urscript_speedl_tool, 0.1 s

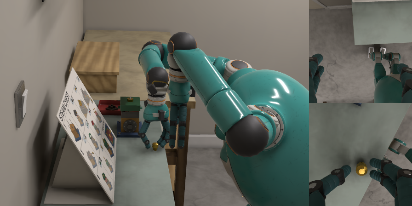R 33 765 1581, 0 100 0, 89 0 47, 32, tips 0 -25 146, 12 24 147, -12 24 146. L 84 572 1262, 0 100 1, 4 -1 100, 126, tips 0 75 145, 12 -74 147, -12 -74 147. Camera 792, 2 36 93, 100 -4 0

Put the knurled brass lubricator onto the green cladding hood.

speedl(in_tool([0.000, 0.000, 0.000, 0.00, 0.00, 0.00]), a=5) # right
rq_move(207) # right
set_thumb([0.000, 0.025, 0.000]) # right
set_index([0.000, -0.024, 0.000]) # right
set_middle([0.000, -0.022, 0.005]) # right
speedl(in_tool([0.000, 0.000, 0.000, 0.00, 0.00, 0.00]), a=5) # left
rq_move(0) # left
set_thumb([0.000, 0.000, 0.000]) # left
set_index([0.000, 0.000, 0.000]) # left
set_middle([0.000, 0.000, 0.000]) # left
